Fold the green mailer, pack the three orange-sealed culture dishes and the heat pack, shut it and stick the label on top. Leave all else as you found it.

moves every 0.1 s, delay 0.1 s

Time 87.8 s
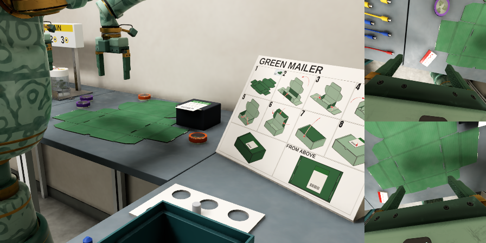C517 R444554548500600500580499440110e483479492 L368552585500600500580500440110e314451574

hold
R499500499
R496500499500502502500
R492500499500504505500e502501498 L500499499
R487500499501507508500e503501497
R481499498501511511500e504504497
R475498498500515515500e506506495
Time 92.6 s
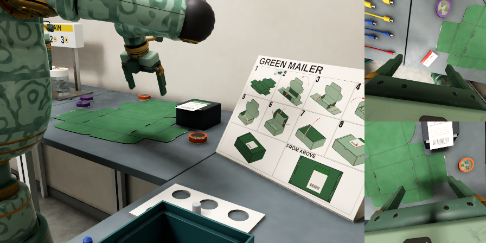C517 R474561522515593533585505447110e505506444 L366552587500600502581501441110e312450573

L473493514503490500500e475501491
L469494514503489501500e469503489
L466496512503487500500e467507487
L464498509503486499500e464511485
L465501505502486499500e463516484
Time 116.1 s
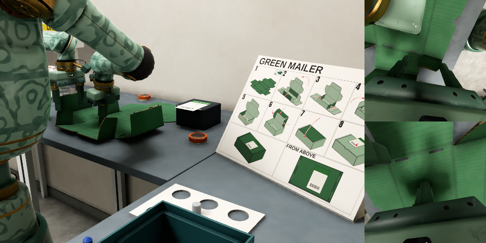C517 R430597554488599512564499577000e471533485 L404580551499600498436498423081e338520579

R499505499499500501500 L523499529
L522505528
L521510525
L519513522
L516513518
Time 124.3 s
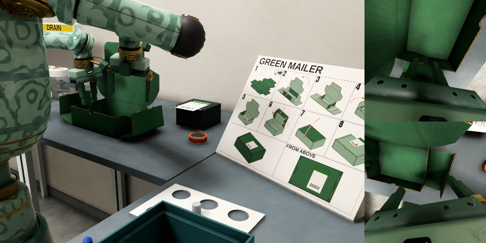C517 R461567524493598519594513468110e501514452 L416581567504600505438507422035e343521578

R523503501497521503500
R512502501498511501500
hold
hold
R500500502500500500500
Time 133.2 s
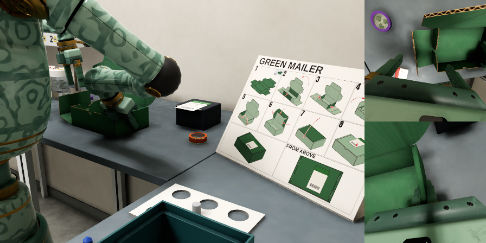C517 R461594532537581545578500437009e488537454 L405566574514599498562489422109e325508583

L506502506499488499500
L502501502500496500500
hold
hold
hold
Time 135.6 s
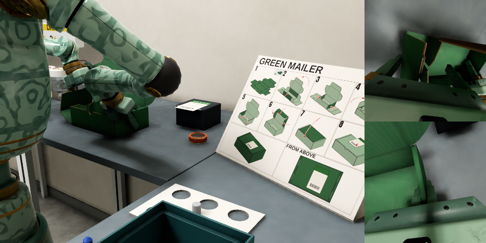C517 R461594532536581545578500438009e488537454 L414584571537591482571460443110e324521578

L508486495493498484500
L509488493492497484500
L510490492492497485500
L509492493494497487500
L508495494496497490500
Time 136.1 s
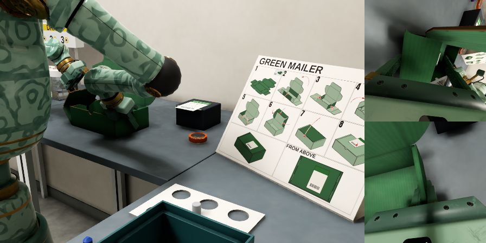C517 R461594532537581545578500437009e488537454 L418577568562574473559434453110e314524575

L506498496
hold
hold
hold
L500501499499500499460
L500501499499500499460
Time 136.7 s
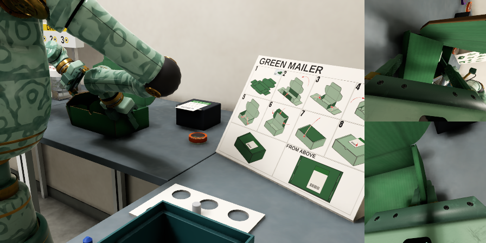C517 R461594532537581545578500437009e488537454 L420576567567569473555430456110e312526574

L500501500500500500460
L501499500500500500484
hold
hold
L501501500501500502500
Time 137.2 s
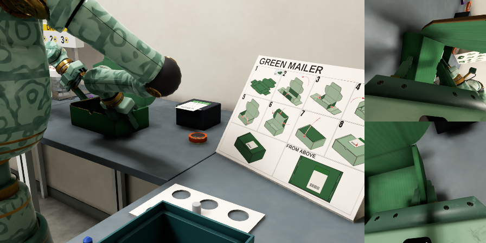C517 R461594532536581545578500437009e488537454 L420576566567569473555429456062e312526574

L501503500504500506500
L501504499507500509492
L501504499510500512500
L502506499511500513500
L501507500511500514500
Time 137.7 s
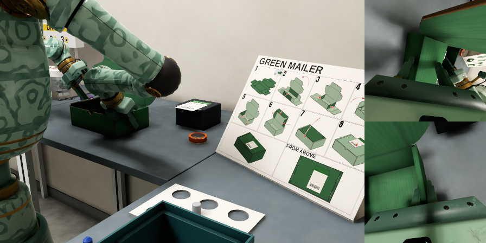C517 R461594532537581545578500437009e488537454 L420577566558579480563441449055e317524576

L500507500511500515489
L500508501512500514500
L500509500512500513500
L499512500513500513500
L499515501514500511495
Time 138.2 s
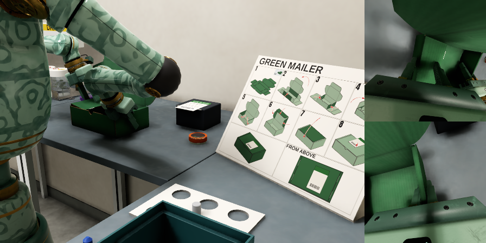C517 R461594532537581545578500437009e488537455 L420581566535594499575471440044e329523578

L499518501516499507500
L499520501517499503500
L499519501517499499500
L497513503517499494485
L496504504516500491500
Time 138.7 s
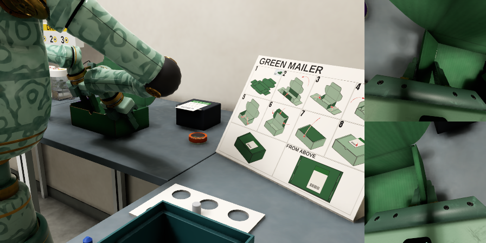C517 R461594532537581545578500437009e488537455 L419590567525593527578497437039e338527576

L496502503513500490490
L496504505509500492490
L497504504505500495500
hold
hold
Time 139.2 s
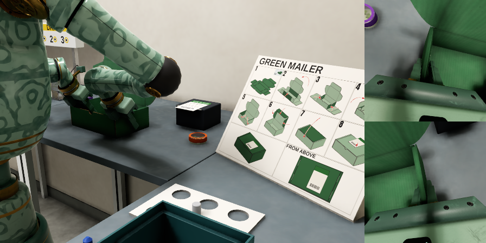C517 R461594532536581545578500437009e488537455 L418591568538580547578499438019e333532573

hold
L498503502500500501491
hold
hold
hold
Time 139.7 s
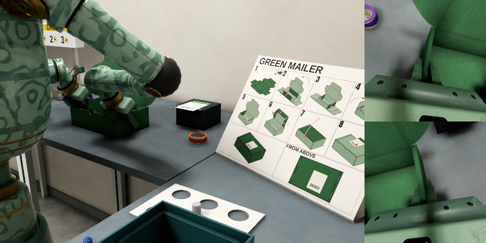C517 R461594532537581545578500437009e488537455 L417591569538580547578499438015e332533573

L499505502
L499509502500500501490
L499514502
L499519501500501500497
L499521501
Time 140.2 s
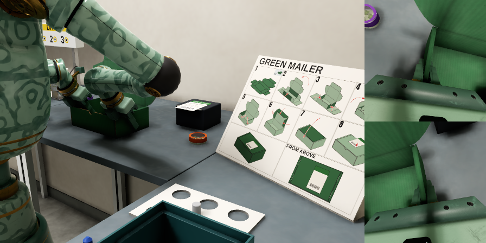C517 R461594532537581545578500437009e488537455 L417592569538580547578500438009e332533572

hold
hold
hold
hold
hold
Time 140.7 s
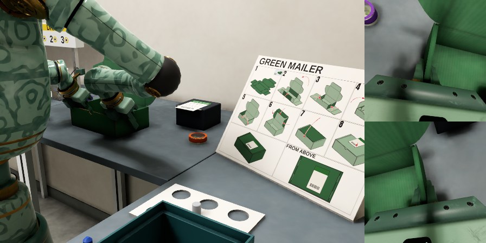C517 R461594532537581545578500437009e488537455 L417593569536581546578500438009e332533572

R501502501503500498515 L501509501502501498514
R500499502 L501503501
R500496502 L501498501
R501492501502500499500 L501491500
R500480499e505493501 L500480499502500498500e499493504
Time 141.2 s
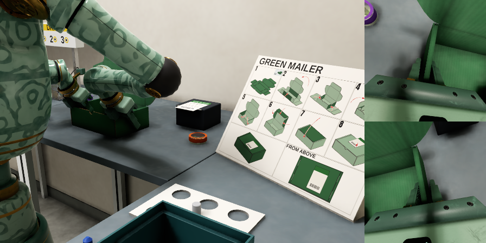C517 R461593533537581546578500437024e488538454 L417593569537581545578500437023e332533572

R499466498e507489502 L499469499
R499454496e509487503 L497459498
R504452493499500500540 L493455497500501501540
R522472486497501502540 L478470497497504504540
R541496478495503504540 L461490498494507507540
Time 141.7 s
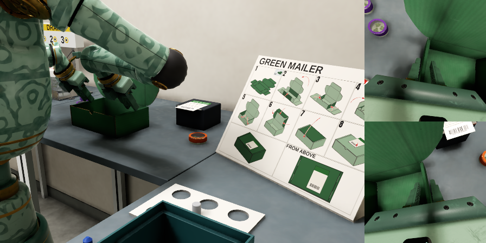C517 R461575531537580547578500437041e492532455 L415576568538580546578500437040e331527576

R551511473493503506522 L450506498492509509520
R553516473493503506500 L446515498491511510500
R553519473493503506500 L445520498490511511500
R553519473493503506500e508479466 L446520498490511511500
R553519473494503505500e506480472 L447519498491510511500
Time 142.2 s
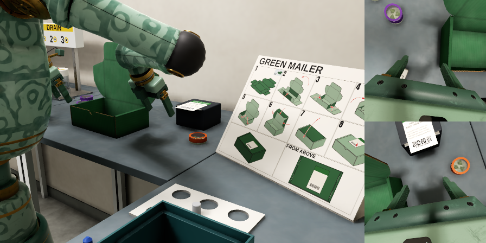C517 R486579518531588535574501433087e501521434 L390578567531591528565502424084e307517576

R550518474494503505500 L449518498492510510500
R541515478495503505500 L458515499493508508500
R531510484496502503500 L469511499494506506500
R517505491 L483506499
hold
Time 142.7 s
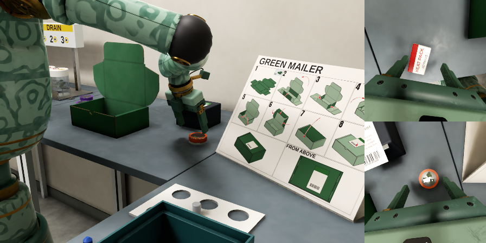C517 R510587506524594525571501430087e502514424 L367587566519598511552500415084e289508570

R500500500500500500500 L500500500
hold
hold
hold
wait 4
L499508505
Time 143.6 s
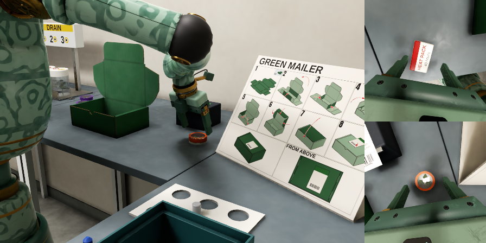C517 R511587505524594525571500430087e502514423 L365587566518598510551499414084e288508570

L499517510
L499521508
L500519503
L500512500501500501500
L500504500
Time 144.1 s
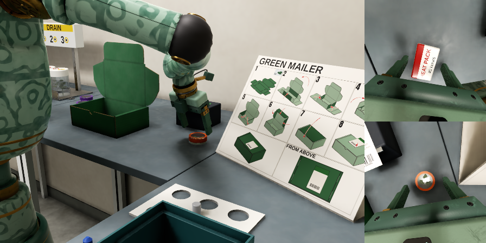C517 R511587505524594525571500430087e502514423 L365596569518598510551500414084e290511570

L499500500500500500500
hold
hold
L500500500500500500468
hold
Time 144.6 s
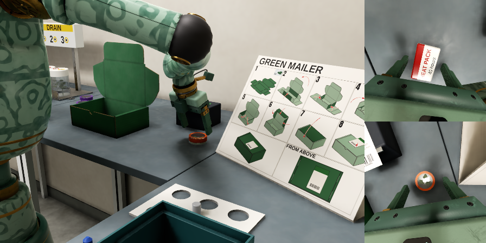C517 R511587505524594525571500430087e502514423 L365596569518598511551500414084e291511570

hold
hold
L500497499
L500484499500501500496
L504470499500502500500
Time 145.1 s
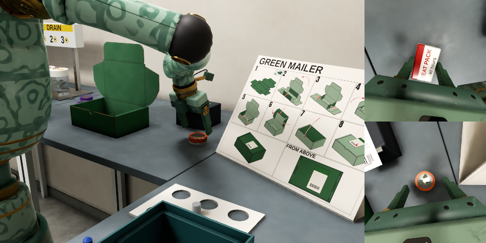C517 R511587505524594524571500430087e502514423 L365595569518598510551500414054e291511570

L521463503500510500500e511489510
L539464507500518501500
L552466508500523501500
L557469505500525501500
L558475496500526500500
